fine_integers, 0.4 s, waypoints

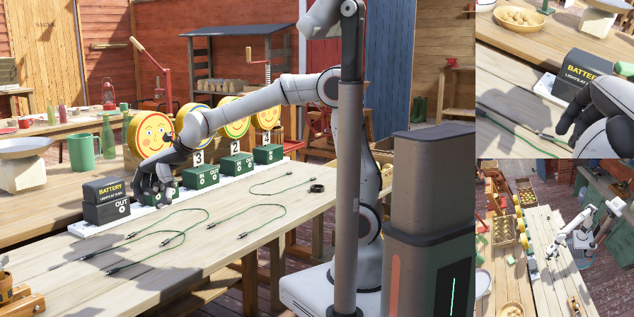R 485 442 114, -17 30 -94, 91 41 -3, 30, tips 22 29 161, 24 98 157, 9 62 105, -14 57 94, -30 56 85. Base. Camera -825 866 609, 84 -47 -26, -50 -87 -3
48536,44180,11426,-15330,-23688,-2315,2987,2199,2866,16078,2359,9774,15679,863,6192,10530,-1365,5699,9377,-3006,5567,8483,0,0,0

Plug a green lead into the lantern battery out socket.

53786,47644,6610,-13362,-23556,-2954,2287,2370,3503,15456,2359,9574,15679,856,6177,10574,-1369,5702,9374,-2929,5505,8486,2,-4,-1
